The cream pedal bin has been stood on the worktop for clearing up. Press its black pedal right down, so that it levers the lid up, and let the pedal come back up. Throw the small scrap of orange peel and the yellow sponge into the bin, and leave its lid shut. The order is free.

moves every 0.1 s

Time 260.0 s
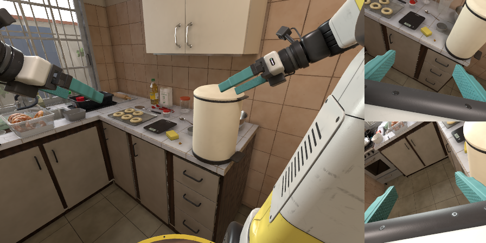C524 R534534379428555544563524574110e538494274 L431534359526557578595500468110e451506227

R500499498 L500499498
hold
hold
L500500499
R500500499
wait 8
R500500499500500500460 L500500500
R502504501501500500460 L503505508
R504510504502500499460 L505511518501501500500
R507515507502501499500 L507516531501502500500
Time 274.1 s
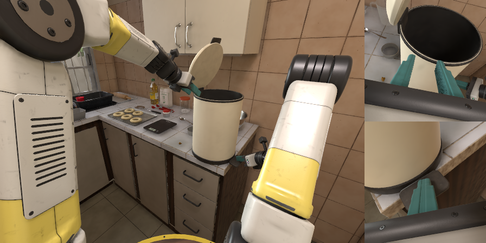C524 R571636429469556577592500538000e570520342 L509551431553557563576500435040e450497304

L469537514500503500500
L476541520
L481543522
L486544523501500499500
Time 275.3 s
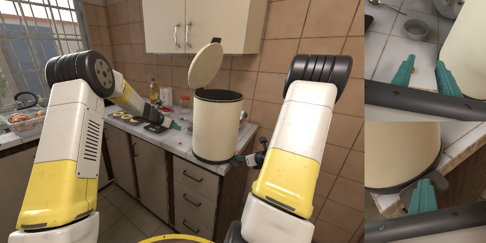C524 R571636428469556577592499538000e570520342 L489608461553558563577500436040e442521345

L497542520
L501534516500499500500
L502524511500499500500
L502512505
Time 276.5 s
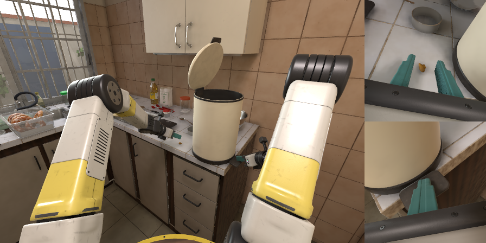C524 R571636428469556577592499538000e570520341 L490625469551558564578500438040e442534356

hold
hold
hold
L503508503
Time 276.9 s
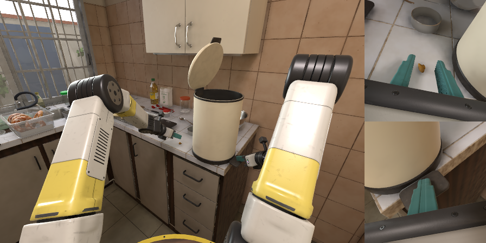C524 R571636428469556577592499538000e570520341 L490625469551558564578500438040e442534356

L506518507
L509524510
L509525512
L508522510
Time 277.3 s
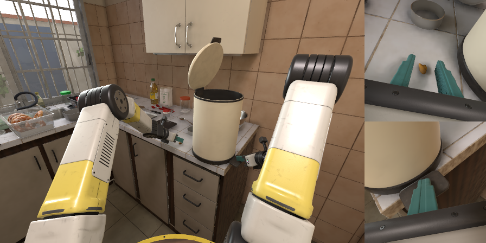C524 R571636428469556577592499538000e570520341 L494635474551558563578500437040e443542362

L506516507
L503507503
hold
hold
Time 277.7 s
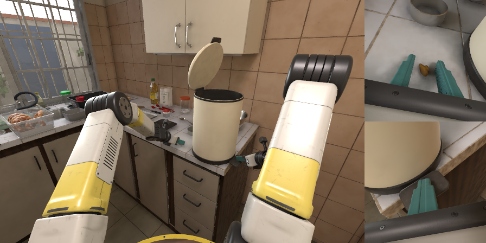C524 R571636428469556577592499538000e570520341 L495639476551558564578500437040e444547364

L500500498500499500473
hold
hold
hold
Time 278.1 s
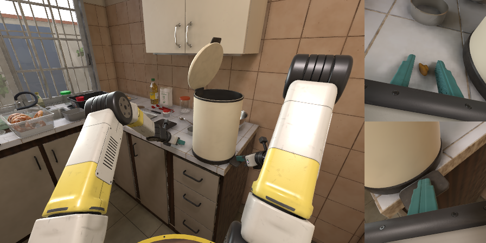C524 R571636428469556577592500538000e570520341 L495640476550558564579500438039e444547364

L499499499
hold
L499499499500501500497
hold
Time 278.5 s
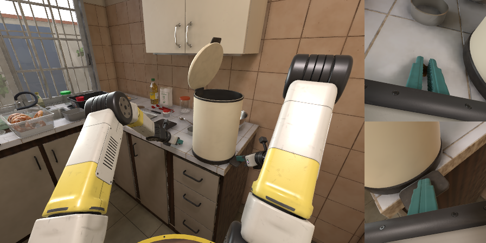C524 R571636428469556577592500538000e570520341 L495639476551558564578500438011e444547364

hold
hold
hold
L499488496
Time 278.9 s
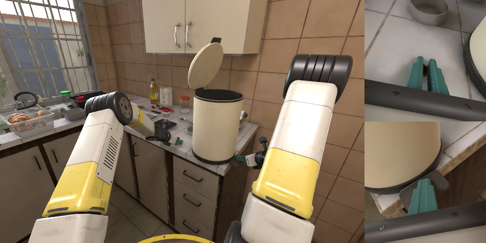C524 R571636428469556577592500538000e570520341 L495639476551558563578500437011e444547364

L498475493501500500503
L499461488
L500455483e509466479
L501451480499501500500e510463475
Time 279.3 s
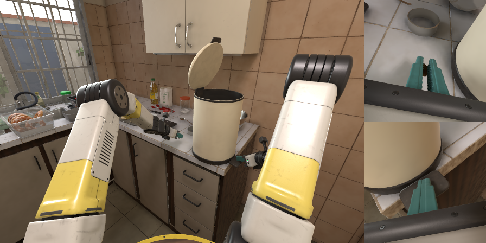C524 R571636428469556577592500538000e570520341 L495627473551557564578500438011e445535357

L502451478499501500503e507465473
L501451477500501500500e506467471
L502452476
L502452476500501500500
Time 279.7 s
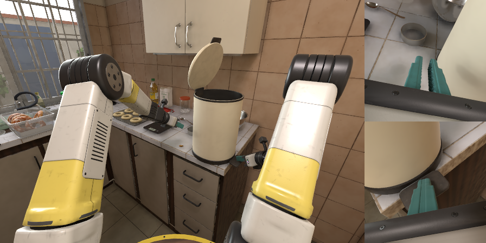C524 R571636428469556577592500538000e570520342 L496603462552558563577500436014e448519344

L501452476
L500452476
L501452476
L503452475
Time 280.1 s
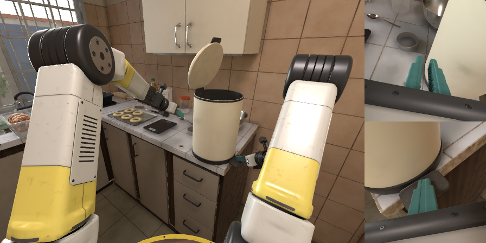C524 R571636428469556577592500538000e570520342 L496585453552558563577500436014e449508329

L504453475501500499500
L507453475
L510454475
L517456475500499500500
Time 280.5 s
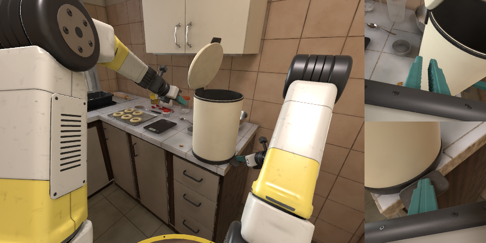C524 R571636428469556577592500538000e570520342 L499564443553556564577500436014e450500314

L524459477500498500500
L533466484500498500500
L541473493501497499500
L547484503501496499500
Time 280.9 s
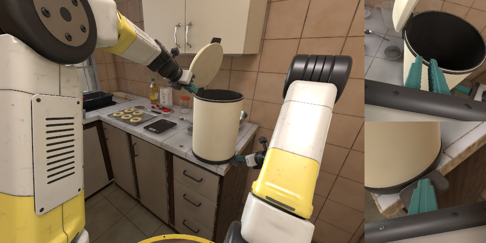C524 R571636429469556577592500538000e570520342 L514547435551556566579500439014e455497306

L549492510501496499500
L549500516501497499500
L546506520502498499500
L541511523501498499500
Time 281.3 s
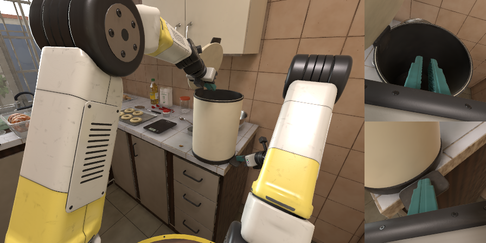C524 R571636429469556577592499538000e570520342 L535546442548555569582500443014e470502313

L536515522
L525515517500500500500
L514512512500501500500
L505505506
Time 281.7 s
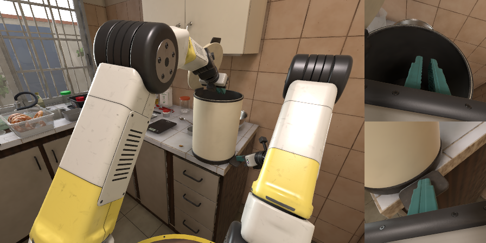C524 R571636428469556577592500538000e569520342 L547553450548555568582500443014e481509322

L500501501500500500500
hold
hold
hold
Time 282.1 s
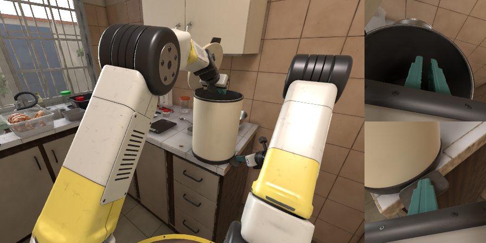C524 R571636428469556577592500538000e569520342 L547553451547555568582500443014e481509323

hold
hold
L498499499
hold
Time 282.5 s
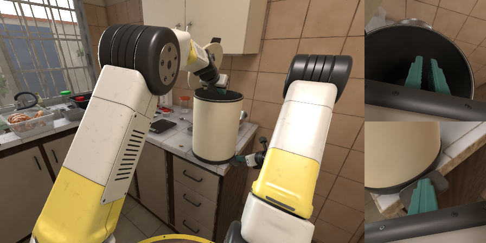C524 R571636428469556577592500538000e569520342 L547553451547555568582500443014e481509323

hold
hold
hold
hold
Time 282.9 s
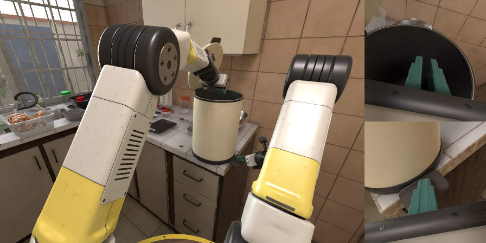C524 R571636428469556577592500538000e569520342 L547553451547555568582500443014e481509323

hold
hold
hold
hold
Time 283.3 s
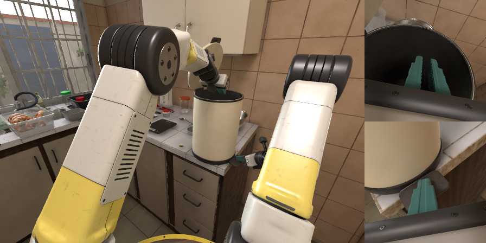C524 R571636428469556577592500538000e569520342 L547553451547555568582500443014e481509323

hold
hold
hold
hold
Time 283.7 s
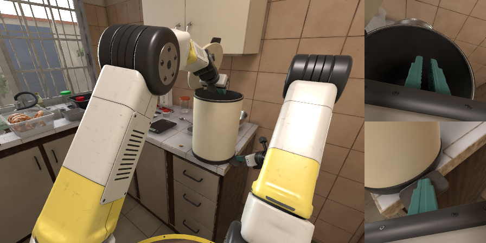C524 R571636428469556577592500538000e569520342 L547553451547555568582500443014e481509323

hold
L492492491501500500534
L483484482501500499500
L472480474501501499500
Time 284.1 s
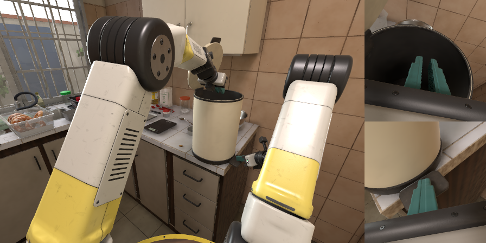C524 R571636428469556577592500538000e569520342 L544550447548554569582500443014e477506319

L464483470501503500500
L457487469500504500500
L453494470499504500500
L452502474499504500500
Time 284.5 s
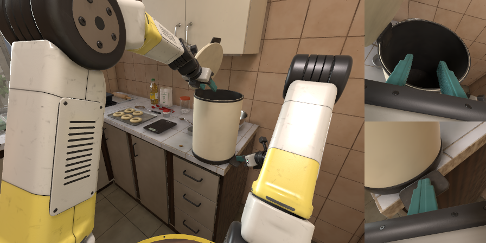C524 R571636429469556577592500538000e570520342 L526545435551554567579500439048e460498307

L452511480499504501500
L455523490499503501500
L460533500500502500500
L468541510
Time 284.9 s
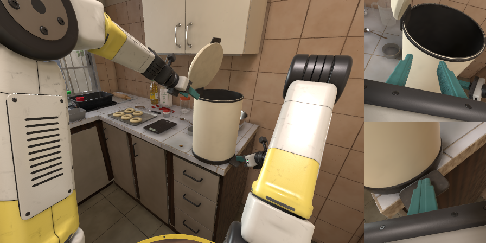C524 R571636429469556577592500538000e570520342 L507555430554554565577500436048e449496304

L475545516
L482548519
L486549520499499500500
L489549521499498501500e502516536
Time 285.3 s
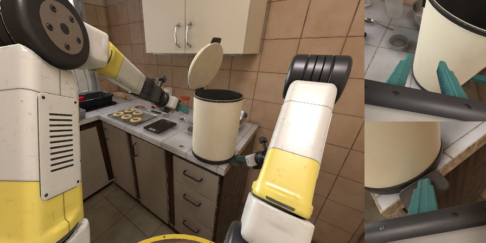C524 R571636429469556577592499538000e570520342 L499576439554555564577500436048e446501316

L491549521500498501500e502518536
L491549521500497501500
L489549521499497501500
L489549521499497501500
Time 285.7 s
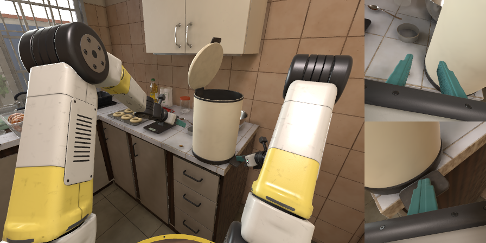C524 R571636428469556577592499538000e570520342 L494598449550556565579500439048e446510332

L490549520499497501500
L493548520499497501500
L497545518500497500500
L500534514500497500500
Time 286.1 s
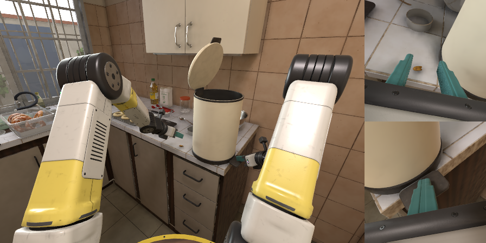C524 R571636428469556577592499538000e570520342 L492617457547558566581500442048e447522346

L502522510
L502510504
L500502501
hold
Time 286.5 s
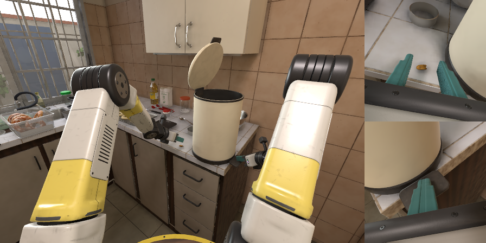C524 R571636428469556577592499538000e570520341 L492625461546558567583500444048e449526350

hold
hold
hold
L500499498
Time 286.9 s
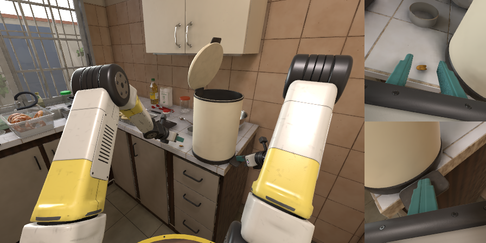C524 R571636428469556577592500538000e570520342 L492625461546558567583500444048e449526351

L501500498
hold
hold
hold
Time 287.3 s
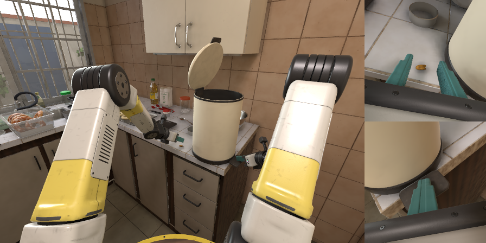C524 R571636428469556577592500538000e570520342 L493626460546558567583500444048e449526351

L502507504
L505517509500499500500
L508524512500498500500
L508524512
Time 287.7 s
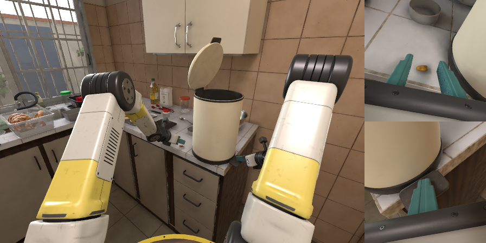C524 R571636428469556577592499538000e570520342 L495632464545558568583500445048e452532355

L506521510
L504516507
L502508503
hold
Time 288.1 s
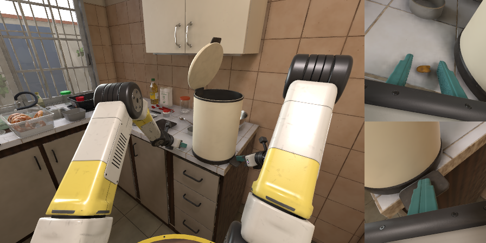C524 R571636428469556577592499538000e570520341 L497640468545558568584500445048e455538359

hold
L500499499501500500497
hold
hold
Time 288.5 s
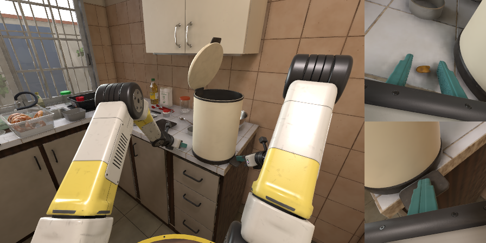C524 R571636428469556577592500538000e570520341 L497639468545558568584500445048e455538359

L499499499
hold
hold
hold
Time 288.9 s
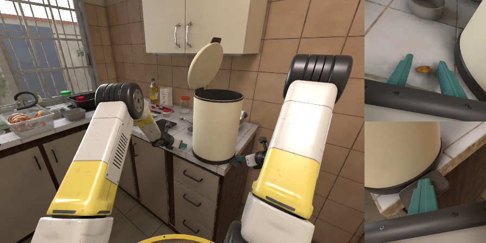C524 R571636428469556577592500538000e570520341 L497639468545558568584500445048e455538359

hold
L499499499500500500497
hold
L500499499500500500497
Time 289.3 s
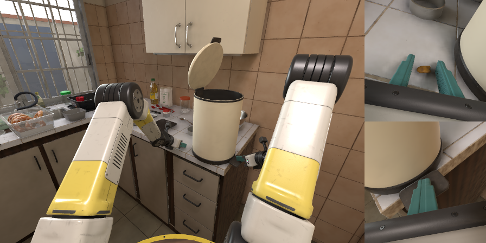C524 R571636428469556577592500538000e570520341 L497639468545558568584500445042e455538359

hold
L500499499500500500497
hold
L499499499500500500497
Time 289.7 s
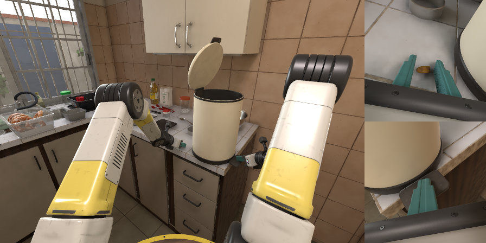C524 R571636428469556577592500538000e570520341 L497639468545558568584500445036e455538359

hold
L500499499500500500497
hold
L500499498500500500497
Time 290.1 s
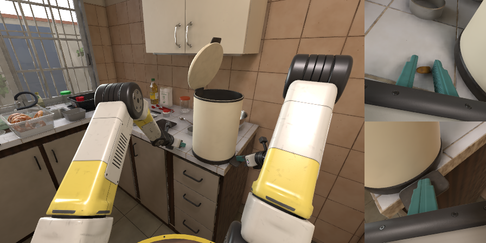C524 R571636428469556577592500538000e570520341 L497639468544558568584500445030e455538359

hold
L499499499500500500497
hold
L499500499500500500497
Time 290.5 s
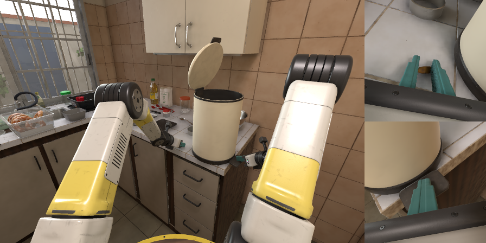C524 R571636428469556577592500538000e570520341 L497639468544558568584500445024e455538359

hold
L500499499501500499497
hold
L500500498500500500497
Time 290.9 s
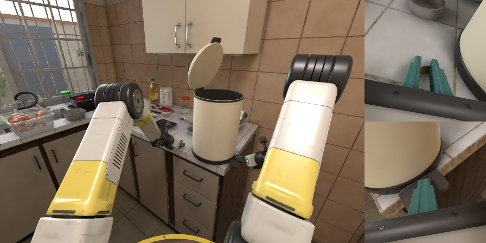C524 R571636428469556577592500538000e570520341 L497639468545558568584500445018e455538359

hold
L499499499500500500497
hold
L499499499500500500497
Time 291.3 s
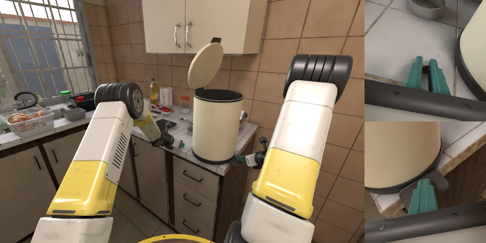C524 R571636428469556577592500538000e570520341 L497639468545558568584500445014e455538359

hold
L500499499500500500497
hold
hold
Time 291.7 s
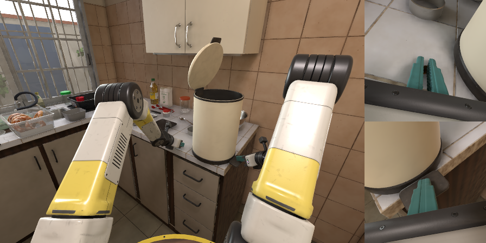C524 R571636428469556577592500538000e570520341 L497639468545558568584500445009e455538359

hold
L499489496500500500497
L498476493500501500500
L498463489501503500500
